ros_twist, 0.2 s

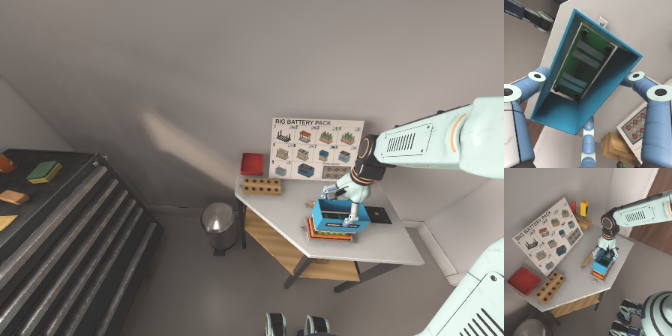R 388 -72 162, 0 0 -100, 100 0 0, 93, tips 0 -63 147, 44 26 147, -43 26 147. Base. Camera 54 215 682, 69 5 -72, 7 -100 0

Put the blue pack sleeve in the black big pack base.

twist: {linear: {x: 0.000, y: 0.000, z: -0.025}, angular: {x: 0.00, y: 0.00, z: 0.00}}
gripper: {position: 0.078}
thumb: {thumb_x: 0.000, thumb_y: 0.000, thumb_z: 0.000}
index: {index_x: 0.000, index_y: 0.000, index_z: 0.000}
middle: {middle_x: 0.000, middle_y: 0.000, middle_z: 0.000}
cmd_vel: {linear: {x: 0.000, y: 0.000}, angular: {z: 0.00}}
